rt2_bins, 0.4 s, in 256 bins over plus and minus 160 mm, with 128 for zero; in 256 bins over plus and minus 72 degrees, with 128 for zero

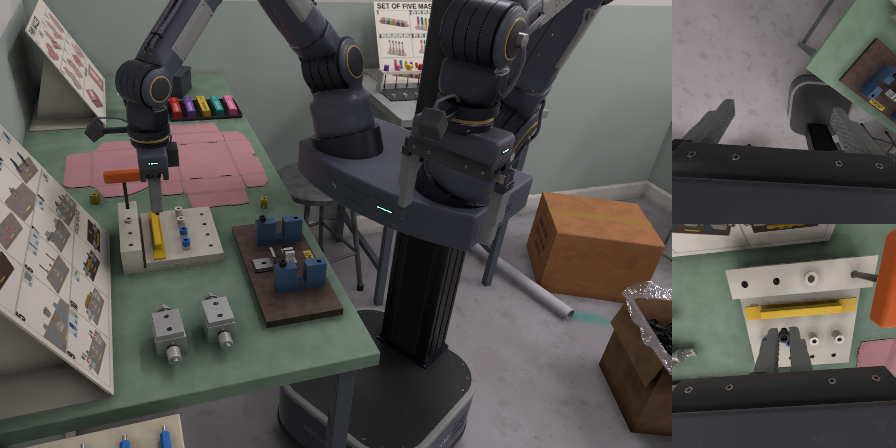R 515 -217 105, 0 0 -100, -49 -87 0, 11. L 433 317 287, 0 0 -100, 0 -100 0, 110. Base. Camera 995 593 633, -67 -53 -52, -66 75 7

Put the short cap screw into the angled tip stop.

0 89 207 117 128 128 128 255 128 128 128 128 128 128 0 128 128 128
